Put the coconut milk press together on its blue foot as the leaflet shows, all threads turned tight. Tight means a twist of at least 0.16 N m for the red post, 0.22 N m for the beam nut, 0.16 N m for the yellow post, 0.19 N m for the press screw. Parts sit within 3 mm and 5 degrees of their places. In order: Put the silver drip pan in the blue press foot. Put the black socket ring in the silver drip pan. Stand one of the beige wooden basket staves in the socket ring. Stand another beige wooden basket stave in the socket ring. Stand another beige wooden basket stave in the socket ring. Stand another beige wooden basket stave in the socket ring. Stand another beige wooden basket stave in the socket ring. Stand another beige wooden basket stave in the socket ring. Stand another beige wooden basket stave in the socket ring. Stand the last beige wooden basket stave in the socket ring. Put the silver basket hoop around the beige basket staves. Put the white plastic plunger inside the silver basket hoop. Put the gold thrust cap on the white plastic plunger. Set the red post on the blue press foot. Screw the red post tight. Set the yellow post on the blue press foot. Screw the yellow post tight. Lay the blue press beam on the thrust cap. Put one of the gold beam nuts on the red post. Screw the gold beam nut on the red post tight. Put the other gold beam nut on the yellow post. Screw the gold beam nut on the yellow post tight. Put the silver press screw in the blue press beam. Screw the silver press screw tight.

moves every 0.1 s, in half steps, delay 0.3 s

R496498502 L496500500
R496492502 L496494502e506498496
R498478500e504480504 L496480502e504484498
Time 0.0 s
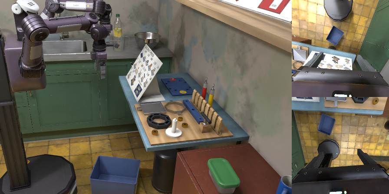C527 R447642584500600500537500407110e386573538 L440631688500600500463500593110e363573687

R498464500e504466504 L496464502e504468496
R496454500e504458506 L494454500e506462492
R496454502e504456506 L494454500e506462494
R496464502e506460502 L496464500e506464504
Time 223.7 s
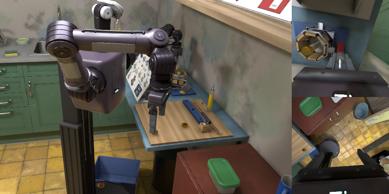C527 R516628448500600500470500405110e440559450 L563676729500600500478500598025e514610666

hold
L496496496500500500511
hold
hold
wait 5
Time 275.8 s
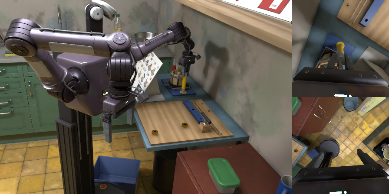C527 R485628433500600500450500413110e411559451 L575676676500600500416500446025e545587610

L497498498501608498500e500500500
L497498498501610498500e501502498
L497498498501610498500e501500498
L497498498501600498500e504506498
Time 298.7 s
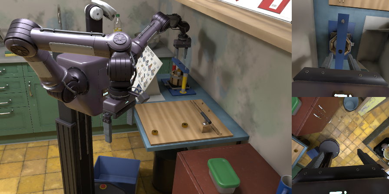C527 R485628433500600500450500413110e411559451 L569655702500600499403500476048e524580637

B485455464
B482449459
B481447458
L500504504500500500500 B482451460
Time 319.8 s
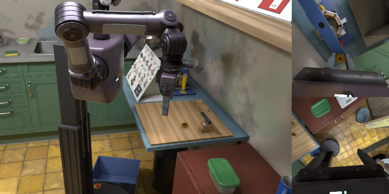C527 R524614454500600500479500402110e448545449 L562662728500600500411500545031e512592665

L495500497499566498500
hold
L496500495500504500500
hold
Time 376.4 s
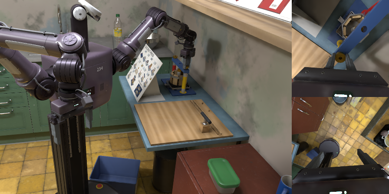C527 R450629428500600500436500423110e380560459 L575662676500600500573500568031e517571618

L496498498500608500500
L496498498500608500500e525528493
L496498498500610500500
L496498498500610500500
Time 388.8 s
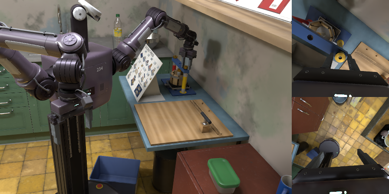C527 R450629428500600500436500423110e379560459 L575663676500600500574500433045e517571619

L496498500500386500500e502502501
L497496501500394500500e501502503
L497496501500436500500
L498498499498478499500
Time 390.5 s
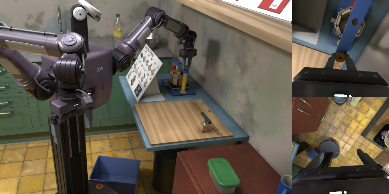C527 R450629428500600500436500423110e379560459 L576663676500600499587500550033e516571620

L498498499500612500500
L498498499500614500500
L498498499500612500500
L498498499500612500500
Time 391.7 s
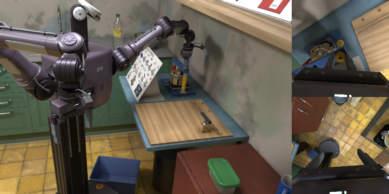C527 R450629429500600500436500423110e380560459 L575663676500600500458500409033e528583616

L498498495500614500500e502502501
L498498495500614500500e499500502
L496498494500612500500e501502503
L496498494500612500500e500500504
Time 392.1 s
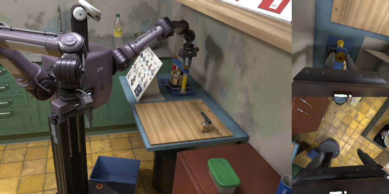C527 R450629428500600500436500423110e380560459 L575663677500600500404500474033e529583615

L495498496500612500500e500500506
L495498496500612500500e500504504
L495498496500614500500
L495498496500604500500e507512505
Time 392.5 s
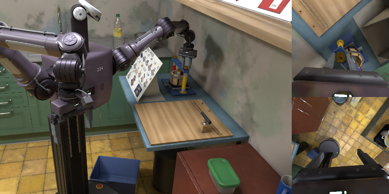C527 R450629429500600500436500423110e380560459 L576663677500600501418500557033e529583615

L495498496499564502500
L494498498499522502500
L494498498
L494498498500498500500
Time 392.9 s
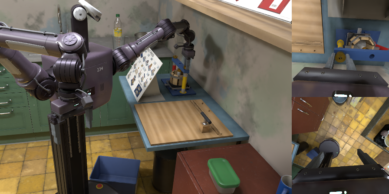C527 R450629428500600500436500423110e379560459 L576663676501600500489500599033e530585615

hold
hold
L494498498500498500512
hold
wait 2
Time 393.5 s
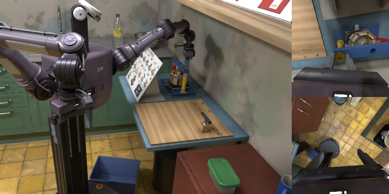C527 R450629428500600500436500423110e379560459 L576663676500600500499500600033e530585616

L496498498500490500500
L497500501500450500500
L497498501500406500500e484476502
L497498501500388500500
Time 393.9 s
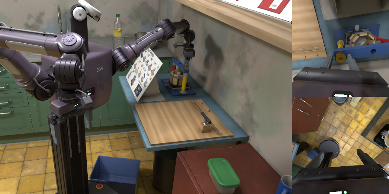C527 R449629428500600500436500423110e379560459 L575663676500600500498500600045e530585615

L496498498500386500500
L496496498501386498500
L497496501501386498500
L497498501500386500500e475476507
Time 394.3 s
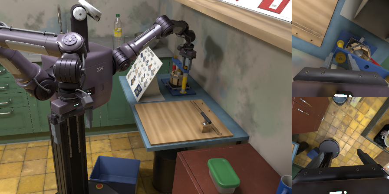C527 R450629428500600500436500423110e379560459 L575663676500600500434500575045e527581616

L497498501500386500500
L496498498500386500500
L496498498500386500500
L496498498500386500500
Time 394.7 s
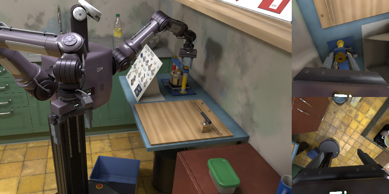C527 R450629428500600500436500423110e380560459 L575663676500600500400500496045e523576617

L497498501501386498500
L497496501501386498500e495496502
L496498498500386500500e503502499
L498498499500386500500e503502499
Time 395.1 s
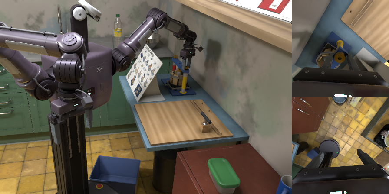C527 R450629428500600500436500423110e380560459 L575663676500600500440500420045e518572618

L498498499500386500500e499500502
L497498501500386500500e499500502
L496498500500386500500e500500500
L496498500500384500500e502500501
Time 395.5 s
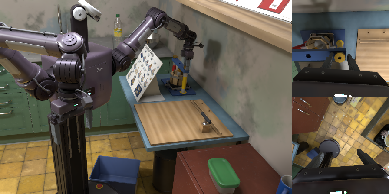C527 R450629428500600500436500423110e380560459 L575663676500600500524500403045e517571619

L498498499500386500500e503502499
L498498499500386500500e503502499
L496498500500386500500e500502500
L496498500500384500500e500500500
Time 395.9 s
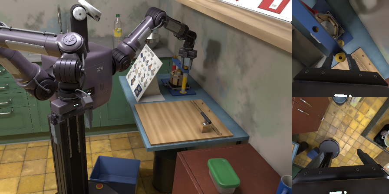C527 R449629428500600500436500423110e379560459 L575663676500600500590500457045e517571619

L496496500500384500500e500500500
L498496499500386500500e500500500
L498498499500394500500e500502500
L498498499500434500500
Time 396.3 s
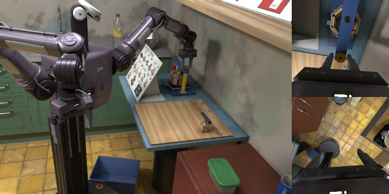C527 R450629428500600500436500423110e380560459 L575663676500600500590500543045e516571619

hold
hold
L496498500501500498500
hold
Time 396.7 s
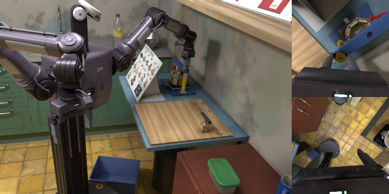C527 R450629428500600500436500423110e380560459 L575663676500600500548500588045e516571619

hold
L498498499500500500476
hold
hold
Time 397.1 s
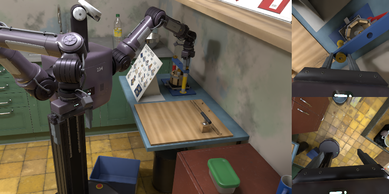C527 R449629428500600500436500423110e380560459 L575663676500600500548500588045e516571619

hold
hold
hold
L494498498500508500500
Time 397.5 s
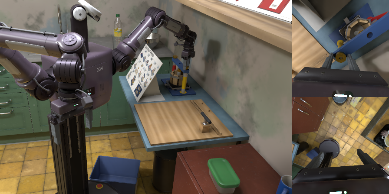C527 R450629428500600500436500423110e380560459 L575663676500600500548500588039e516571619

L494498498500548500500
L496498498500588500500
L496498498500606500500
L496498498500610500500
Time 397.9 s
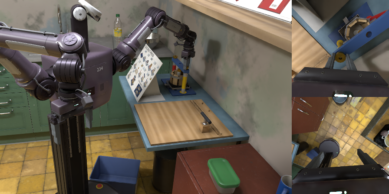C527 R450629428500600500436500423110e380560459 L575663676501600500555499584033e516571619

L496498498500610500500
L496498498500610500500
L496498498502608501500
L496498498502608501500e528528494
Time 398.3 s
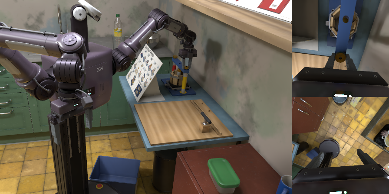C527 R450629428500600500436500423110e380560459 L575663676501600500598499519033e520573617

L496498498500608500500
L498498499500608500500
L498498499500610500500
L496498498500610500500e514520497
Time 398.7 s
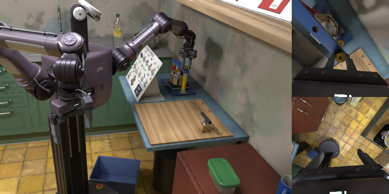C527 R450629428500600500436500423110e380560459 L575663676500600500579500439033e525578616

L498498499500608500500e505510498
L499498497501608498500e503504499
L497498497501608498500e501500498
L499498497500608500500e499500497
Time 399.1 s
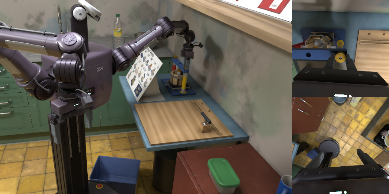C527 R450629428500600500436500423110e380560459 L575663676500600500507500400033e529583616

L497498497500610500500e501500498
L497498497501606498500e501500498
L497498497500586500500
L497498497500566500500e500500500
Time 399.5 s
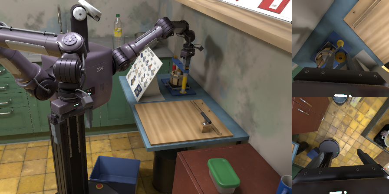C527 R450629429500600500436500423110e380560459 L575663676500600500430500428033e529583616

L497498497500556500500
L497498497498554499500e497500501
L497498497498554499500
L497498497500556500500e499498502
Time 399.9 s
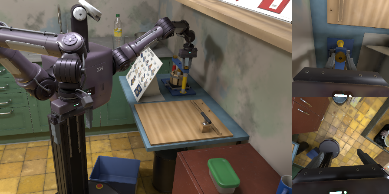C527 R450629428500600500436500423110e380560459 L575663676500600500402500482033e529583615

L496498498500556500500
L496498498500556500500e500500500
L497498501500556500500
L498498499501550498500e501500503
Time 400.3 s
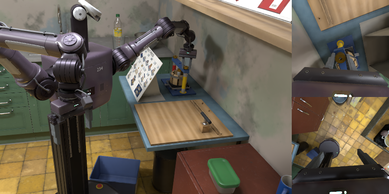C527 R449629428500600500436500423110e379560459 L575663676500600500403500523033e529583615

L500498500501530498500
hold
hold
L498498499500502500514
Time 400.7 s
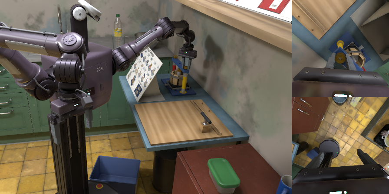C527 R449629428500600500436500423110e379560459 L575663676500600500418500558031e529583615

hold
hold
L497498501
L496494500
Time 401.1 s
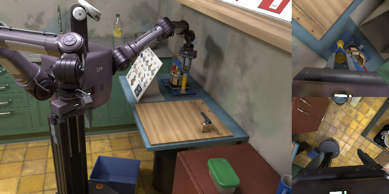C527 R449629428500600500436500423110e380560459 L575663676500600500419500559031e529583615

L496472498
L496452494
L498456473500496500500
L500472448500492500500e496464453
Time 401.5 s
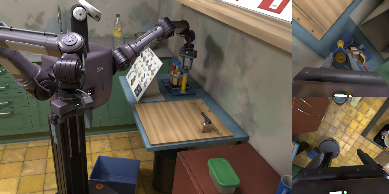C527 R450629428500600500436500423110e379560459 L575662676500600500420500560045e529583615

L504496417500486500500e502462421
L506512392500482500500e511472401
L507524379500480500500e512484392
L507530378500478500500e509494395
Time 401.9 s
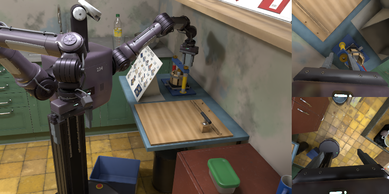C527 R449629429500600500436500423110e379560459 L576655668500600500417500556045e527577610

L507534379500474500500e504500402
L508536380498470499500
L508536380498466499500
L510534381500462500500
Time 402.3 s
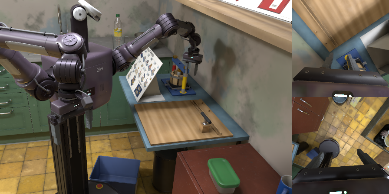C527 R450629428500600500436500423110e380560459 L578661641500600501409500541045e529573587

L513532380500462500500
L516528379498464499500
L516522377498468499500
L516518377498472499500e477496460
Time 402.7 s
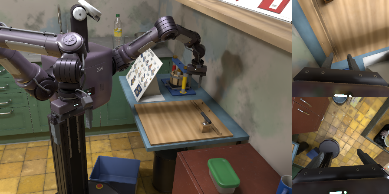C527 R449629428500600500436500423110e379560459 L581670614500600501401500515045e527573568

L516516377500476500500e481498468
L516516377500480500500
L514516387498482499500
L515518402498484499500
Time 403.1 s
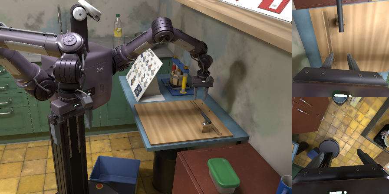C527 R449629428500600500436500423110e379560459 L585675586500600500400500491045e522572557

L510520435498490499500
L503522467498494499500e507526477
L502516486e507526477
L500508494e505518487
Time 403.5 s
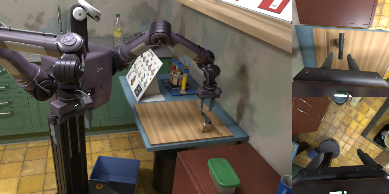C527 R449629428500600500436500423110e379560459 L589680562500600500402500479045e519574551

L498502499500500500500
hold
hold
L499498502
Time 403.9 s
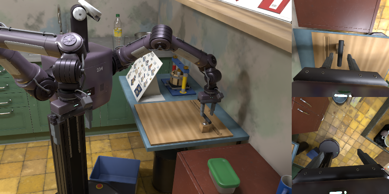C527 R449629428500600500436500423110e379560459 L589683559500600500403500477045e520578547

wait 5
L498498504
hold
hold
L499500502
hold
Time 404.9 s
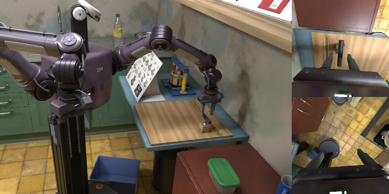C527 R449629428500600500436500423110e379560459 L589683559500600500403500477045e520579547

L497502501500500500489
L497522501
L497544501
L497552501
L497546503e514540482
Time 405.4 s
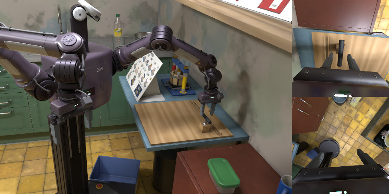C527 R449629428500600500436500423110e379560459 L589684559500600500403500477045e521579547

L497526503e507530483
hold
L497498501
hold
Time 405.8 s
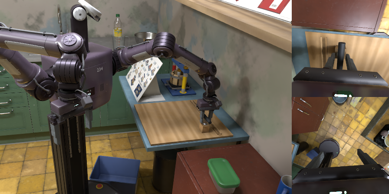C527 R450629428500600500436500423110e379560459 L589694559500600500403500477034e524586544

hold
hold
L500498500500498500466
L497498501
hold
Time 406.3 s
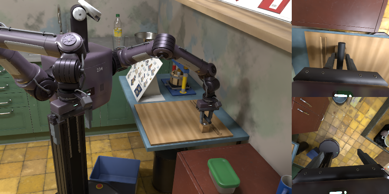C527 R449629428500600500436500423110e379560459 L589694559500600500403500477034e524587544

hold
hold
hold
L499494502
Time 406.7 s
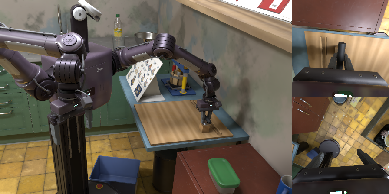C527 R449629428500600500436500423110e379560459 L589694559500600500403500476018e524587544

L499466502
L497436501
L497428501
L497440501
L498464499
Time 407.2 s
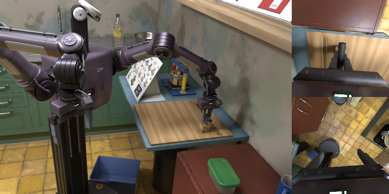C527 R450629428500600500436500423110e379560459 L589690559500600500403500476017e523585544

hold
hold
hold
B501500501
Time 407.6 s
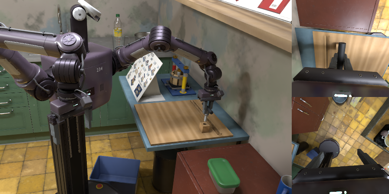C527 R449629428500600500436500423110e379560459 L589680559500600500403500476017e520579545

L497496503 B504502510
B509506526
B515509543
B519512555
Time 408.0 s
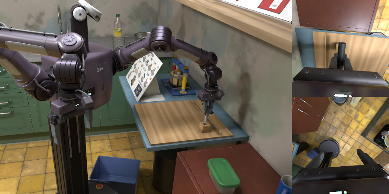C527 R450629428500600500436500423110e379560459 L589680560500600500403500475017e520579545

B521514561
B522514560
B519512553
B514509542
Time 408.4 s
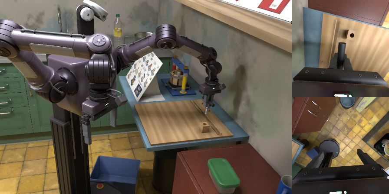C527 R476629432500600500448500415110e398560453 L595680582500600500407500462017e527579556

B508505526
hold
L494494495501502498500
hold
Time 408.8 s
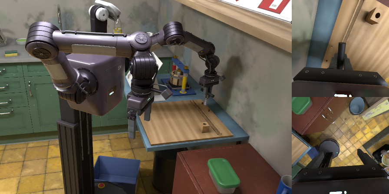C527 R503629442500600500461500408110e424560450 L598680608500600500414499448017e535579572

hold
hold
hold
hold
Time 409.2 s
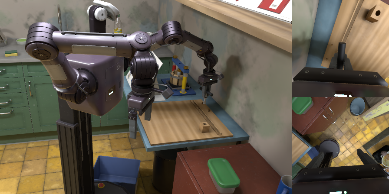C527 R502629441500600500461500408110e426560450 L597679608501600500414501449017e535579573

hold
hold
hold
R497496500 L497496500
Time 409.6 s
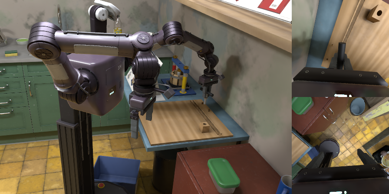C527 R503629442500600500462500408110e427560450 L598680608500600500414500449017e535579574

R499486502e507486501 L499486502e503490503
R499472502e508470499 L499470502e503474503
R497464500e507462498 L497460500e503466503
R494468501e507468498 L497466500e503470503
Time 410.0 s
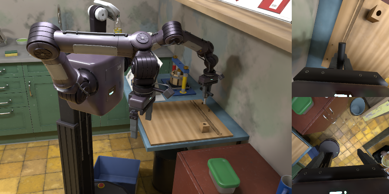C527 R503628441500600500462500408110e427560450 L597679608500600500414500449017e535579574

R497482500e507482498 L497480500e503486503
L497494500
hold
hold
